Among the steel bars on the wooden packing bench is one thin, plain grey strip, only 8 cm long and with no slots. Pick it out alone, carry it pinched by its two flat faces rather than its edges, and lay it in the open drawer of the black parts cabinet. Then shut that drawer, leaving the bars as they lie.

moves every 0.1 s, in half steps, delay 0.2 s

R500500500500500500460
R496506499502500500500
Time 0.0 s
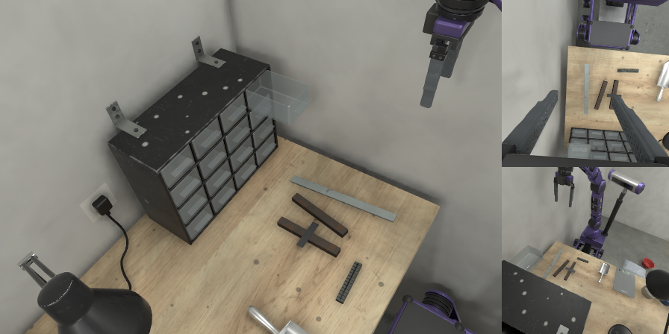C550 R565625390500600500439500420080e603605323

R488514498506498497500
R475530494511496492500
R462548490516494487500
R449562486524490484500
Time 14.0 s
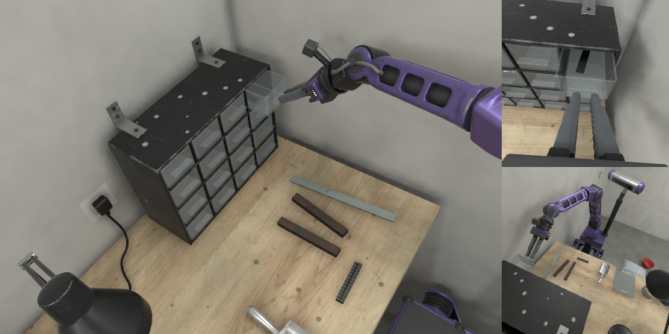C550 R496662441437562547560500580014e583615336

R469500523
R480500515
R487500510
R491500508
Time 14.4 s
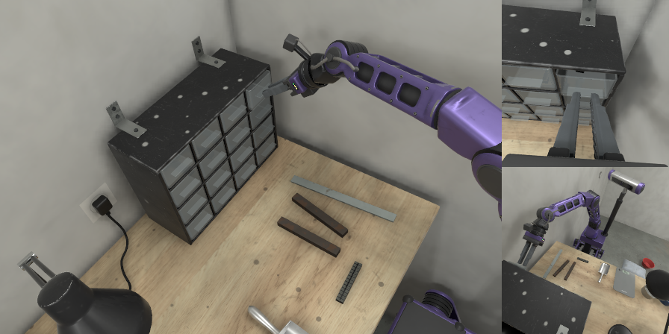C550 R489662446437562547560500580014e577621341

hold
R496498503
hold
hold
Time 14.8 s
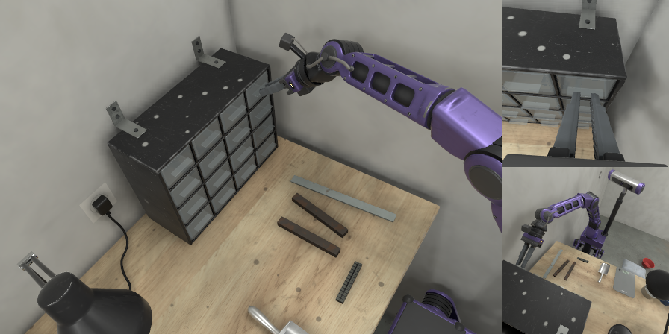C550 R488662447437562547560500580014e576622342

R498502500
R500502500500498500540
R507500493500498500540
R520496489500500500540
R536488472500500500540
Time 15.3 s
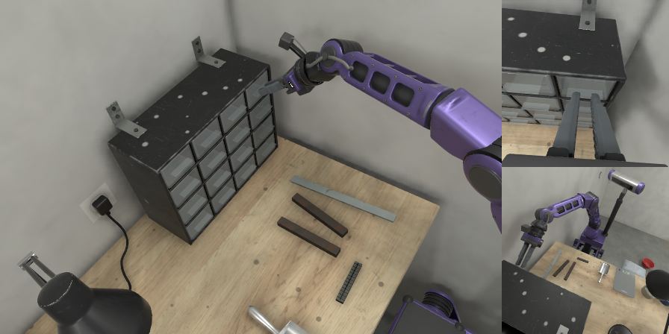C550 R488662447437562547560500580030e576621342

R550484461500500500529
R560482456
R558484458
R544488469
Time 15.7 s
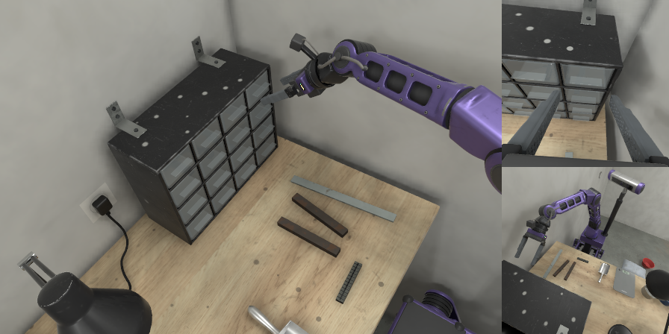C550 R497660440437561547560500580080e585614334

R525492480
R511498490
hold
hold
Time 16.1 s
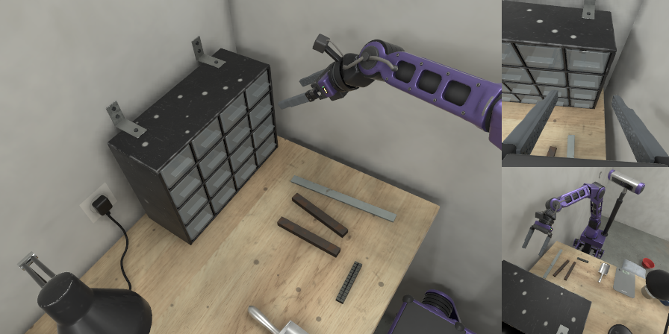C550 R505657434437561547560500580080e590610329

hold
R500500500
hold
hold
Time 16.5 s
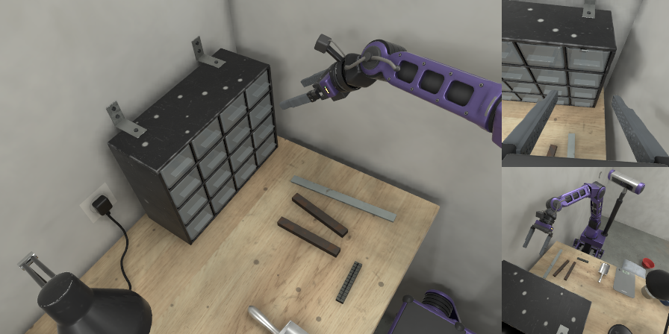C550 R505657434437562547560500580080e590610329

hold
hold
hold
hold
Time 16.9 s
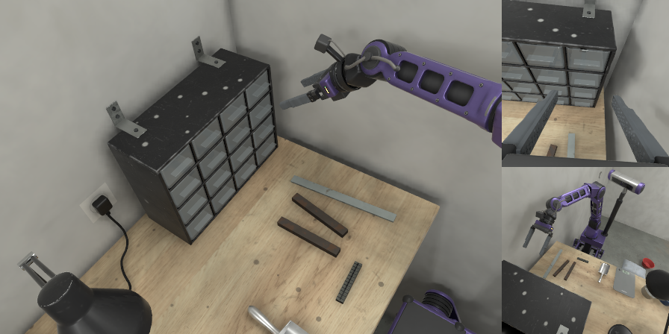C550 R505657434437562547560500580080e590610329

done
